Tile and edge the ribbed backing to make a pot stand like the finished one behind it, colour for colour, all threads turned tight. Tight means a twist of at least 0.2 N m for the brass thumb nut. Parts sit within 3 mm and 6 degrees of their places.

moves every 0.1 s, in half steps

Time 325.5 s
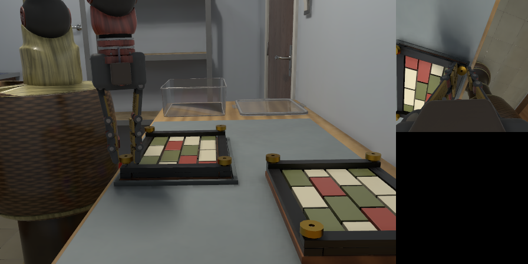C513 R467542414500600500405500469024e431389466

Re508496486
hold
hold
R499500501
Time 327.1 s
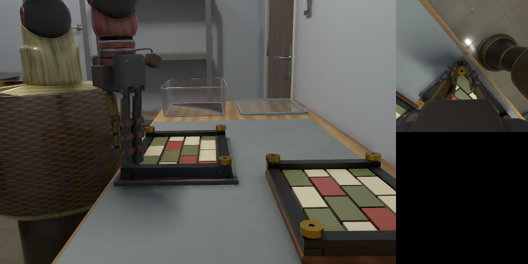C513 R467543414500600500430500572024e432389465

R499502501500608497500
R499502501500608500500
R499502501500608500500
R499500501499608499500
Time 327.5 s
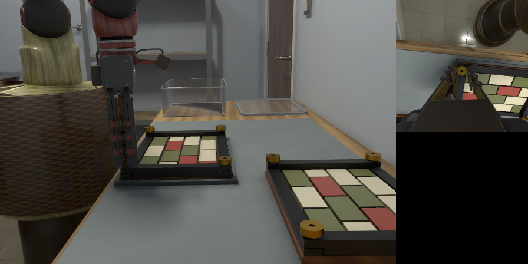C513 R467543414500600500489500599024e432390465

R497500500500608497500
R497500500500608497500
R497500500500602500510
R497500500500568500509
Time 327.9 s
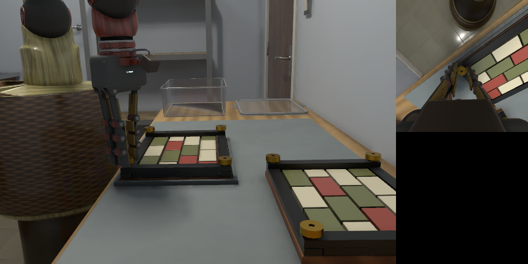C513 R467543414500600500564500577024e432389465

hold
hold
R497500500
hold
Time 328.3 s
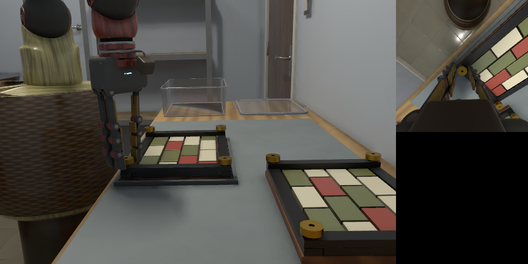C513 R467544414500600500568500573033e432390465

hold
hold
hold
hold
R499498501500454500500
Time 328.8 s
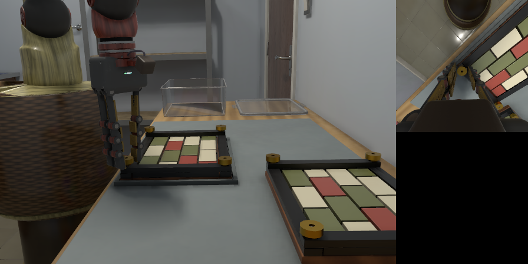C513 R467544414500600500568500573033e432390465

R499498501500408500500
R499496501500384500500
R497496500500382500500
R496496502499382501500
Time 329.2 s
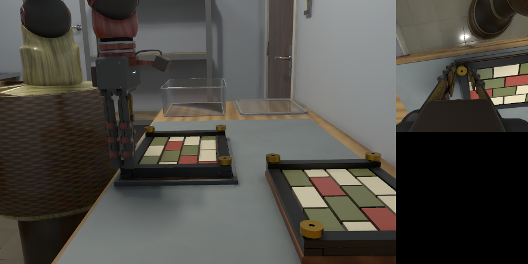C513 R467544414500600500513500599033e432390465

R496498502499382501500
R497496503500382500500
R499496501500382500500
R497496500500382500500
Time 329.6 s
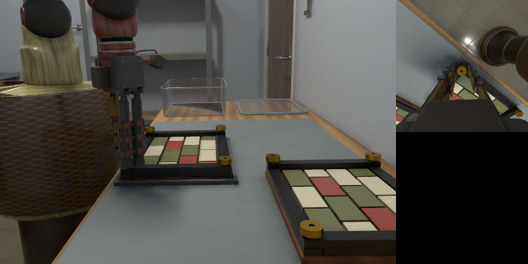C513 R467544414500600500428500569033e432390465

R497498500500382500500
R497498500500382500500
R499496501500382500500
R499496501499382501500
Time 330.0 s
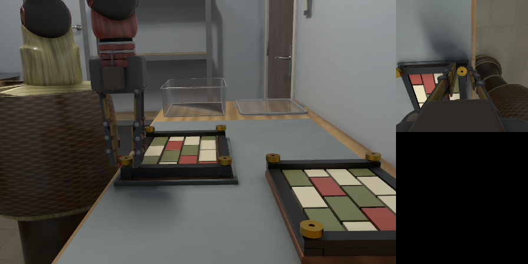C513 R467544414500600500400500493033e432390465

R499496501499382501500
R497498503500380500500
R496496502500382500500
R497496500500382500500
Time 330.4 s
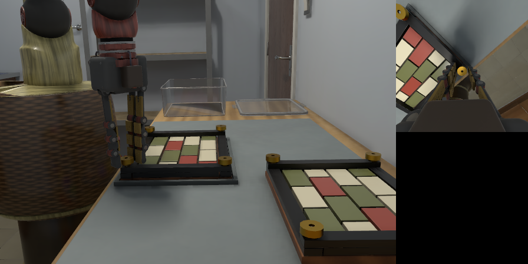C513 R467544414500600500438500421033e432390465

R499496501500382500500
R499498501500382500500
R499498501497382500500
R497496500497382500500
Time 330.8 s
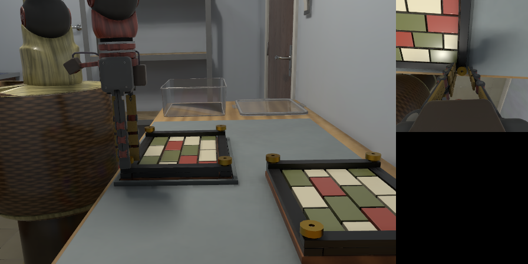C513 R467544414500600500506500400033e432390465

R497496503500382500500
R497496503500382500500
R497498500500382500500
R497498500499382501500
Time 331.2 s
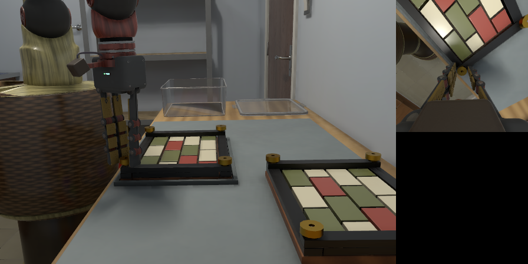C513 R467544414500600500584500446033e432390465

R499498501499382501500
R499496501500380500500
R497496503500388500500
R496496502499428499500
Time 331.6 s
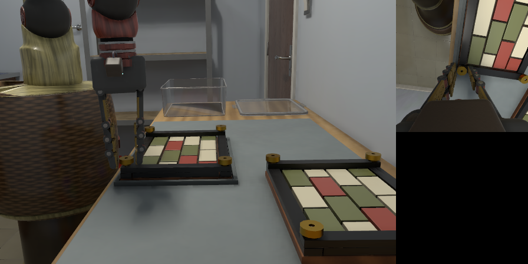C513 R467544414500600500597500525033e432390465

hold
R499496501500496500500
R499498501500500500480
hold
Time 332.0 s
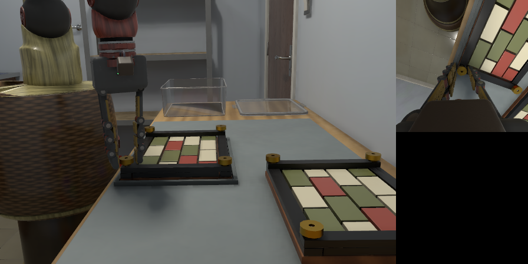C513 R467544414500600500593500537033e432390465

hold
hold
hold
hold
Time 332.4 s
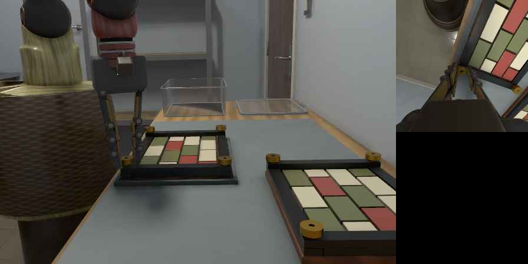C513 R467544414500600500593500537024e432390465

hold
hold
R497496503500508500500
R496496502500546500500
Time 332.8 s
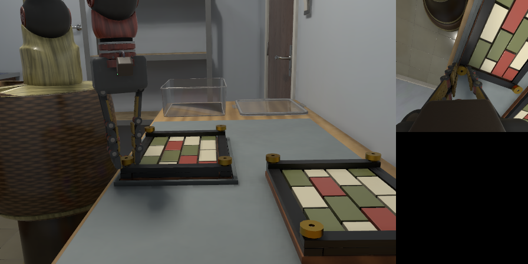C513 R467544414500600500593500536023e432390465

R496496502500588500500
R497496503501614499500
R497496503501618499500
R497496503501618499500
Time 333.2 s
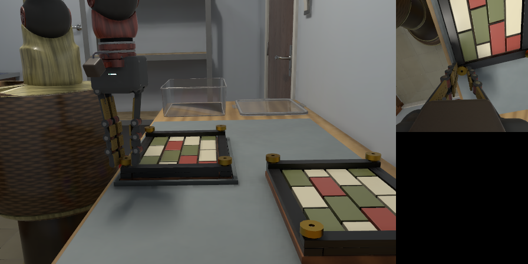C513 R467544414500600500597500476023e432390465

R497496503501618499500
R497496503501618499500
R497496503501618499500
R499496501501620499500
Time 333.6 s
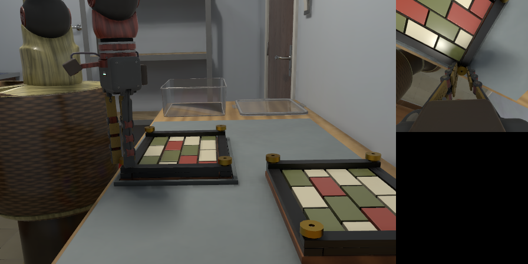C513 R467544414500600500548500412023e432390465

R499496501500620497500
R499496501500618497500
R499496501501618499500
R499496501501618499500
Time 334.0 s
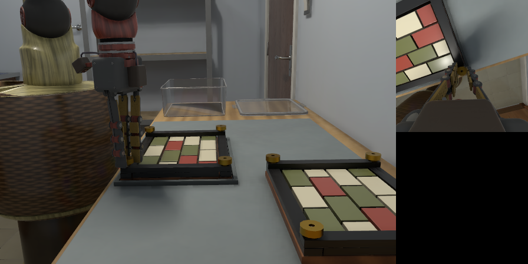C513 R467544414500600500458500409023e432390465

R499496501501618499500
R499496501500620497500
R499494501500620497500
R499494501501618499500
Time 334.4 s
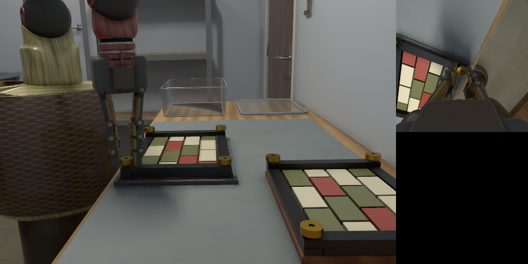C513 R467544414500600500408500461023e432390465

R499494501501618499500
R499494501500618497500
R497494500500618497500
R497494500500618497500
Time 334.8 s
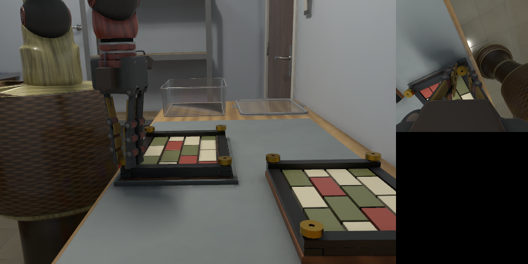C513 R467544414500600500414500551023e432390465

R497494500500620497500
R497494500500620497500
R497494500500618497500
R497494500500618500500
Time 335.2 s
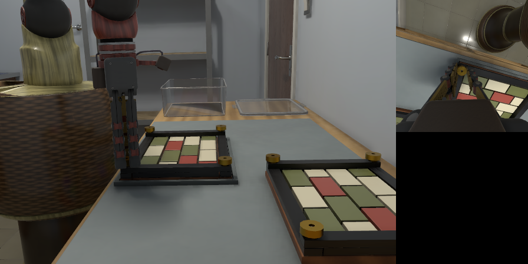C513 R467544414500600500481500598023e432390465

R497494500500618500500
R497494500500618500500
R496494502500610500510
R496494502500572500500
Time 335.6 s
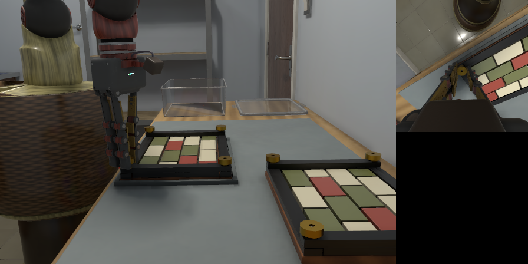C513 R467544414500600500551500586023e432390465

R496494502500530500500
hold
hold
hold
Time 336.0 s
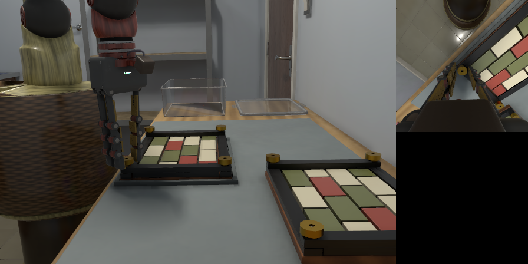C513 R467544414500600500569500573033e432390465

hold
hold
hold
hold
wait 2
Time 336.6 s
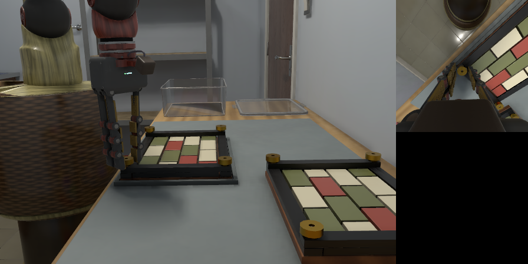C513 R467544414500600500568500573033e432390465

R497496503
hold
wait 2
R497498500499454499500
R497498500499408499500
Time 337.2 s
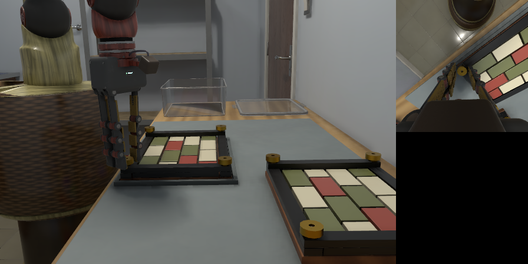C513 R467544414500600500552500585033e432390465

R497496503500384500500
R497496503499382501500
R499496501499380501500
R499498501500382500500
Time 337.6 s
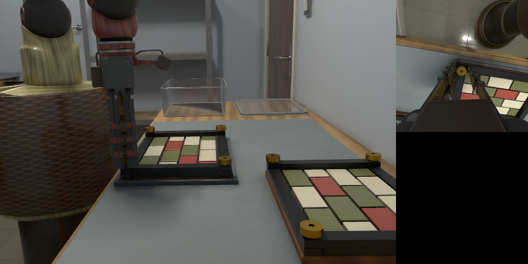C513 R467544415500600500472500596033e432390466

R497496500500382500500
R496496502500382500500
R496496502499382501500
R499498501499382501500
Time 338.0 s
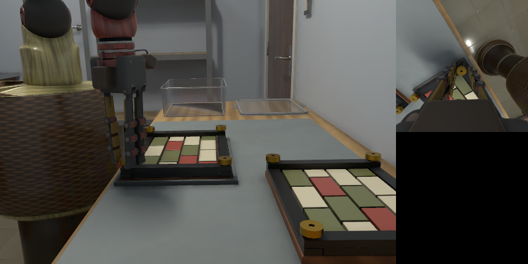C513 R467544415500600500410500544033e431390466

R499498501500382500500
R499496501500382500500
R497496500500382500500
R497496500499380501500
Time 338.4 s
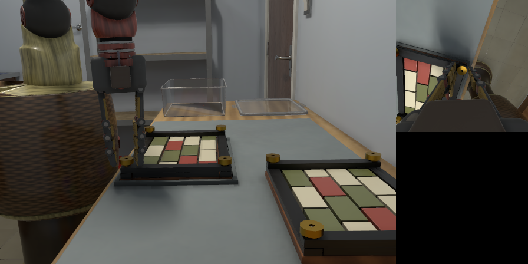C513 R467544414500600500404500473033e431390466

R497498500499380501500
R499496501499382501500
R499496501500382500500
R499496501500382500500
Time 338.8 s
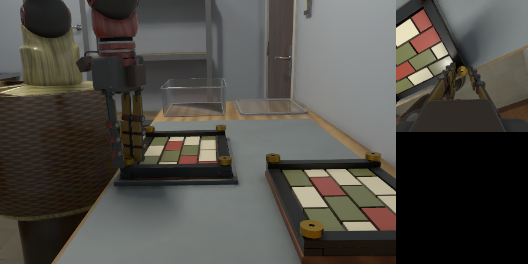C513 R467544414500600500466500406033e432390466

R496498502500382500500
R497498503500382500500
R499496501499382501500
R499496501497382500500
